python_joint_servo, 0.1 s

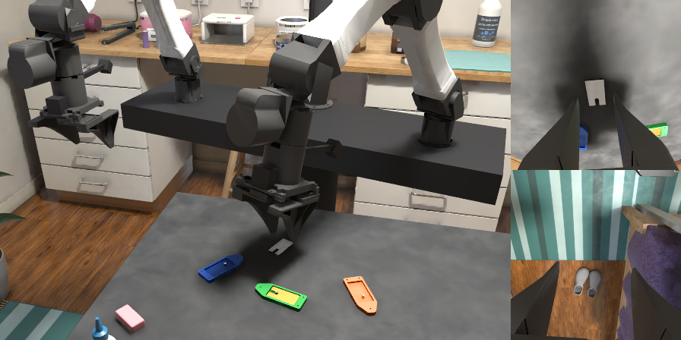R joints -1 26 94 59 88 -8, 401 -303 61, 2 3 -100, -13 99 3, 75. L joints 21 39 80 45 92 8, 482 138 28, 25 -6 -97, 23 97 0, 36. Camera 1076 369 464, -80 -38 -46, -43 90 0
right.servo_j([-0.009, 0.459, 1.636, 1.026, 1.536, -0.140])
right.gripper.move(0.075)
left.servo_j([0.367, 0.689, 1.396, 0.794, 1.604, 0.134])
left.gripper.move(0.036)

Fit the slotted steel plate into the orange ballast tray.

left.servo_j([0.367, 0.698, 1.415, 0.771, 1.604, 0.133])
